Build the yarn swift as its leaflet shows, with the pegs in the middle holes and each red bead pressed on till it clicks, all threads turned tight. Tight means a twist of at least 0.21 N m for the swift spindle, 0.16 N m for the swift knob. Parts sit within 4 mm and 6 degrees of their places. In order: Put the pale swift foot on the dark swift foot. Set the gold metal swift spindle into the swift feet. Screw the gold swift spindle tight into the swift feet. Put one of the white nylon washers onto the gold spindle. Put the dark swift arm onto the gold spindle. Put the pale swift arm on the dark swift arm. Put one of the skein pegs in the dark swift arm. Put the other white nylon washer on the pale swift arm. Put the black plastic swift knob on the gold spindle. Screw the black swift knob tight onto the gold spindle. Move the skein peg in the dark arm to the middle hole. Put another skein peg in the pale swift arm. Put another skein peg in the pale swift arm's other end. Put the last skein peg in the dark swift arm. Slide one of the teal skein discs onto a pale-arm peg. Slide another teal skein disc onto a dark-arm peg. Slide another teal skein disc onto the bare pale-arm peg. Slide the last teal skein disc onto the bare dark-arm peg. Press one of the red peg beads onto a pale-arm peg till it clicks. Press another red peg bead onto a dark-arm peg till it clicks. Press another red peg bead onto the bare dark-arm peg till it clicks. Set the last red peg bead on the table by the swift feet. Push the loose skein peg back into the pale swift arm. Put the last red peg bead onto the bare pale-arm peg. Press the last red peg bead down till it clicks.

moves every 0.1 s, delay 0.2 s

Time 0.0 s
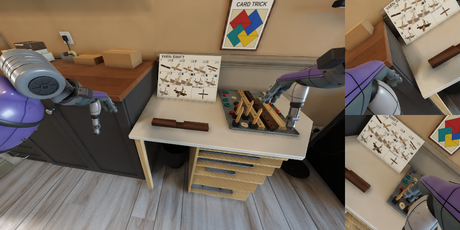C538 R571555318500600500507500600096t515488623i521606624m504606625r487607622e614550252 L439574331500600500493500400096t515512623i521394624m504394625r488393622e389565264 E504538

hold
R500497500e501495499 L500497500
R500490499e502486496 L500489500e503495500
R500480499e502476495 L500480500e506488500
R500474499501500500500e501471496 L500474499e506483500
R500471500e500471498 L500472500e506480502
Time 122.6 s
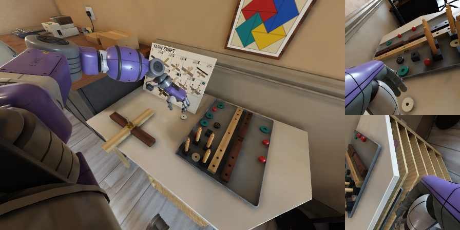C547 R518628229448515584569566531005t515537624i521556625m504556625r487557621e520567118 L506613360500600500402500517046t515484624i524423625m506423625r490460566e426538328 E545547

L507507502
hold
L500501500
hold
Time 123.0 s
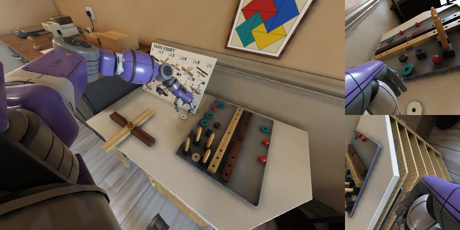C547 R518628229448515584569566531005t515537624i521556625m504556625r487557621e520567118 L513618362500600500402500517046t515484624i524423625m506423625r490460566e435540331 E545547

hold
L500501501
L500504501
L501509501
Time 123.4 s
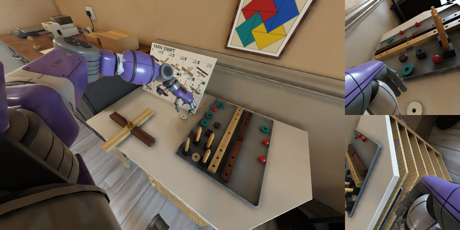C547 R518628229448515584569566531005t515537624i521556625m504556625r487557621e520567118 L513618362500600500401500517046t515484624i524423625m506423625r490460566e435540331 E545547

L501517501
L500523500t500498500i500503500m500502500
L500520500t500495500i500502500r500500499
L500513500t500498500i500502500
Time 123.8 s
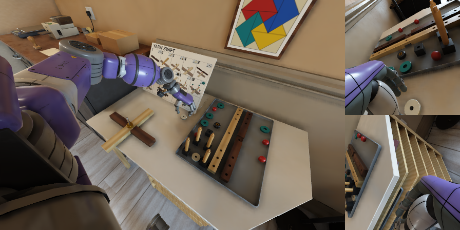C547 R518628229448515584569566531005t515537624i521556625m504556625r487557621e520567118 L513623363500600500402500517046t515484624i524423625m506423625r490460566e436542332 E545547

L500506500t500497500i500501500m500502500
Lt500501500m500501500
Lr500500501
Lt500498500i500503500m500503500
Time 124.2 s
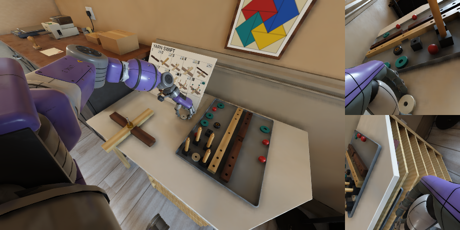C547 R518628229448515584569566531005t515537624i521556625m504556625r487557621e520567118 L513628363500600500401500517040t515480624i524425625m506426625r490460566e438545332 E545547

Lt500492500i500508500m500508500
Lt500488500i500512500m500512500
Lt500489500i500511500m500510500
Lt500498499i500500499m500500499r500500499
Lr500500497
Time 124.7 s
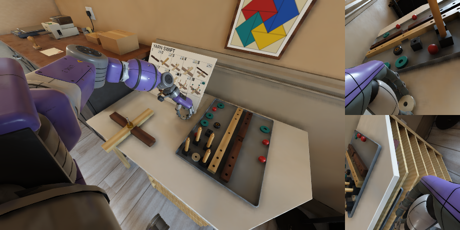C547 R518628229448515584569566531005t515537624i521556625m504556625r487557621e520567118 L513628363500600500401500517028t515476625i524432626m506433626r490460566e438545332 E545547

hold
Lt500494499i499502500m500503499r500500497
hold
hold
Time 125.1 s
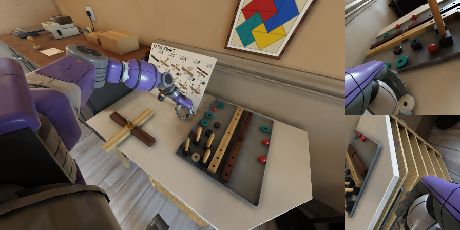C547 R518628229448515584569566531005t515537624i521556625m504556625r487557621e520567118 L513628363500600500401500517030t515476624i524431625m506431625r490460563e438545332 E545547

hold
L500499500
L500497500
L500495500
L500494500
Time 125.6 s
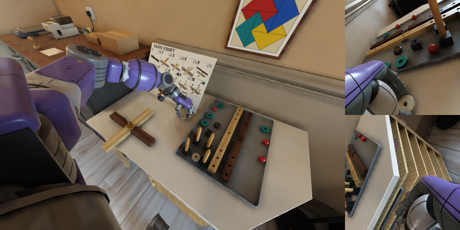C547 R518628229448515584569566531005t515537624i521556625m504556625r487557621e520567118 L513628363500600500401500517029t515475624i524431626m506432625r490460562e438545332 E545547

L500492500
L500492501
L500493501
L500495500
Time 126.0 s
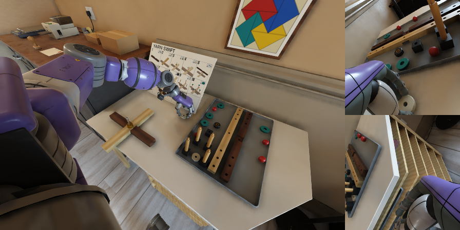C547 R518628229448515584569566531005t515537624i521556625m504556625r487557621e520567118 L513626362500600500401500517029t515476624i524432626m506432625r490460562e437544332 E545547

hold
hold
L500499500
hold
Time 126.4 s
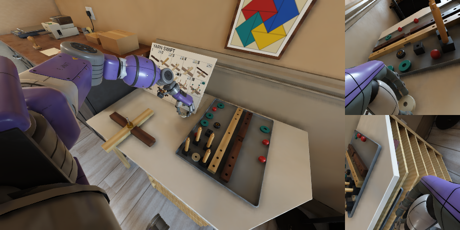C547 R518628229448515584569566531005t515537624i521556625m504556625r487557621e520567118 L513623363500600500401500517029t515476624i524432626m506432625r490460562e436543332 E545547

L500499500
L500493500
L499485500e495490499
L492476498500497500500
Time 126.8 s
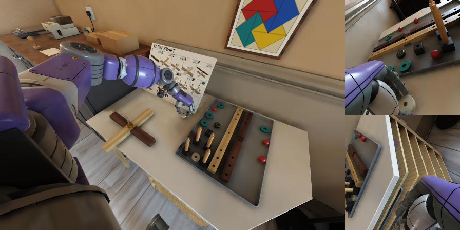C547 R518628229448515584569566531005t515537624i521556625m504556625r487557621e520567118 L513623363500600500401500517029t515476624i524432626m506432625r490460562e436543332 E545547

L482470494500493501500
L469471490499488501500
L459474487499485500500
L452480486499483500500
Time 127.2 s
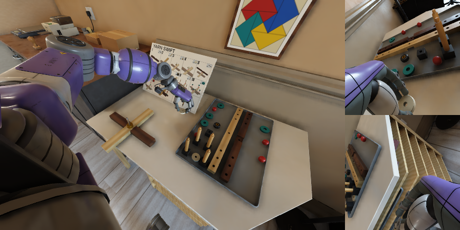C547 R518628229448515584569566531005t515537624i521556625m504556625r487557621e520567118 L510614362500600500401500513029t515475624i524432626m506432625r490460562e430538330 E545547

L449483485500482500500
L448486484500481500500
L447487484500481500500e454505450
L447489484499481500500
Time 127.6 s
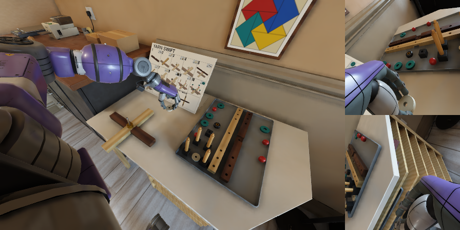C547 R518628229448515584569566531005t515537624i521556625m504556625r487557621e520567118 L491605356500600500401500489029t515475624i524432626m506432625r490460562e408536317 E545547

L448492484499481500500
L447494484499480500500
L449496485500481500500t501496499i500503499r500499499e476501446
L452500486500483500500e483502451
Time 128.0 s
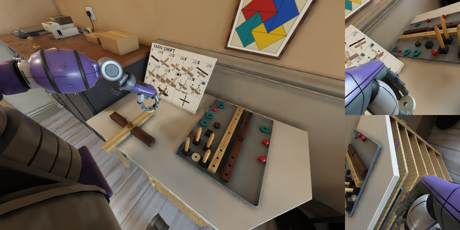C547 R518628229448515584569566531005t515537624i521556625m504556625r487557621e520567118 L469601349500600500408500462029t515475624i524432626m506432625r490460562e390538295 E545547

L459503488499486500500e489501460
L472506492499490501500e493499473
L484506495500494501500
L493504498
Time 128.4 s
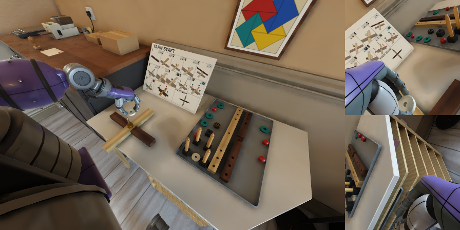C547 R518628229448515584569566531005t515537624i521556625m504556625r487557621e521567118 L450600344501600500420501440029t516476624i524432625m506432625r490459562e383538275 E545547

L497502499499499500500
L499501500
hold
hold
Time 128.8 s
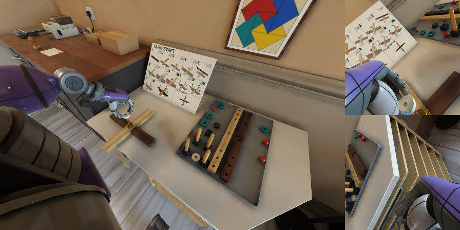C547 R518628229448515584569566531005t515537624i521556625m504556625r487557621e520567118 L445602342500600500423500436029t516476624i524432625m506432625r490459562e382538271 E545547

hold
L500503501501500501500
L500506502
L501509502
L501510501500500501500
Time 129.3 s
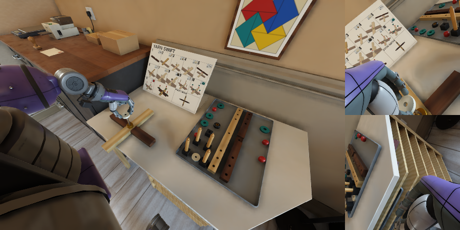C547 R518628229448515584569566531005t515537624i521556625m504556625r487557621e520567118 L445603342499600500423500436029t516476624i524432625m506432625r490459562e382538271 E545547

L500510500
L499507500
L500505500
L500504500
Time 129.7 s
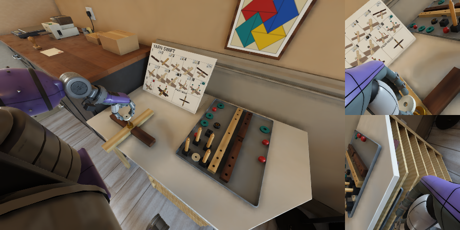C547 R518628229448515584569566531005t515537624i521556625m504556625r487557621e520567118 L445607343499600500423499436029t516476624i524432625m506432625r490459562e382538273 E545547

hold
hold
hold
L500504500
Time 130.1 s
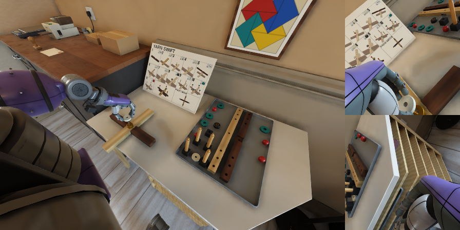C547 R518628229448515584569566531005t515537624i521556625m504556625r487557621e520567118 L445608343499600500423499436029t516476624i524432625m506433625r490459562e382538273 E545547

L500509500
L500515500e501506503
L500519500t499496500
L500519500t499499500
L500517500t499501501i500500501m500501501r500501505
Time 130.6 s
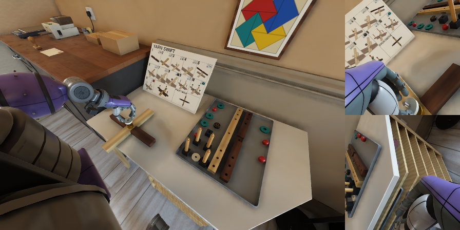C547 R518628229448515584569566531005t515537624i521556625m504556625r487557621e520567118 L445611343498600500423499436023t516473624i524434625m506434625r490459562e382539274 E545547

L500512500t500497501i500503501m500503501
L500507500m500504500
Lt500497500m500501500r500500501
Lt500496499i500501499m500501499r500500499
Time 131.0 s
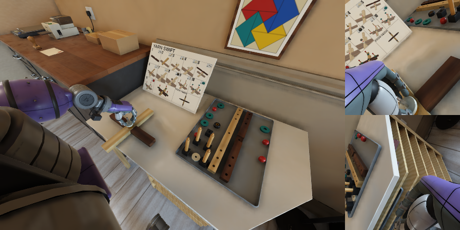C547 R518628229448515584569566531005t515537624i521556625m504556625r487557621e520567118 L445618343499600500423499436022t515472624i524435626m506435625r490460565e383540276 E545547

Lr500500497
hold
Lt500497499r500500498
Lt500498499i499500500m500501500
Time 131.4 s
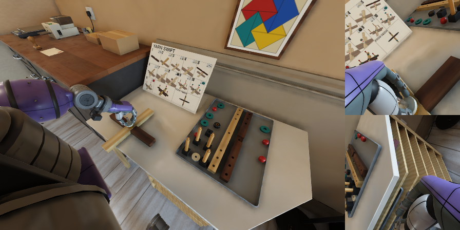C547 R518628229448515584569566531005t515537624i521556625m504556625r487557621e520567118 L445618343498600500423499436021t515471625i524436625m506436625r490460565e383540277 E545547

Lt500501500i500498500m500498500r500500502
Lt500503500i500496500m500497500r500500503
Lm500496500
Lt500503500i500497500
Lt500505501i500497500m500497500
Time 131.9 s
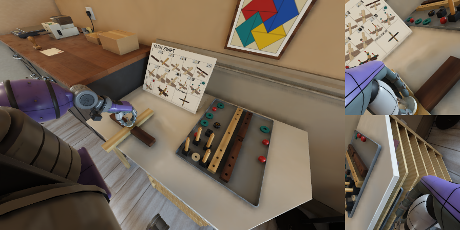C547 R518628229448515584569566531005t515537624i521556625m504556625r487557621e520567118 L445618343498600500423499436023t515472624i524434625m506434625r490460565e383540277 E545547

L499500500t500512501i500493500m500493500
L499495500t500513501m500493500
L499482500500500499500t500512500e498499491
L500469500t500502500e497498487
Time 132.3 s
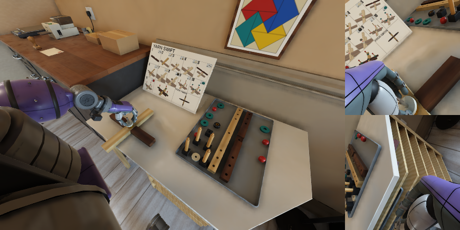C547 R518628229448515584569566531005t515537624i521556625m504556625r487557621e520567118 L445618343498600500423499436031t515475624i524429625m506430625r490460566e383539277 E545547

L501467500500500499500t500497500
L500476499
L500486500
hold
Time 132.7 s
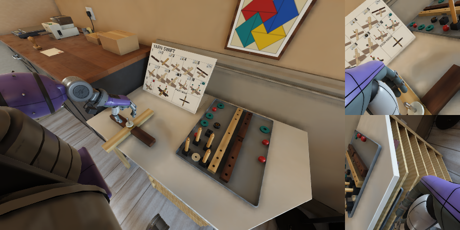C547 R518628230448515584569566531005t515537624i521556625m504556625r487557621e520567118 L445608343499600500423500436045t515484625i524425625m506425625r490460566e382539273 E545547

hold
hold
L507500499500502500500t500498500m500501500
L515499499500504500500t501492499i500503500m500503499r500500499
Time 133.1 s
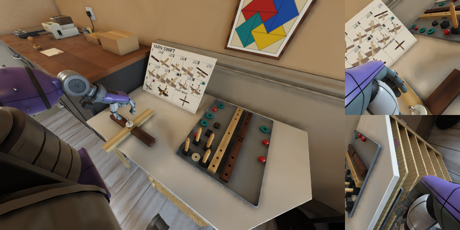C547 R518628229448515584569566531005t515537624i521556625m504556625r487557621e520567118 L445605343499600500423500436042t515482625i524425625m506424625r490460566e382538272 E545547

L529498498500508500500t500498500i500501500m500501500r500500499
L541497497500511500500t500493499i500504500m500504500e507502528
L550497495500514500500t499503500i500500501m500500501r500500501e512503537
L553498495500515500500r500500501e516503543
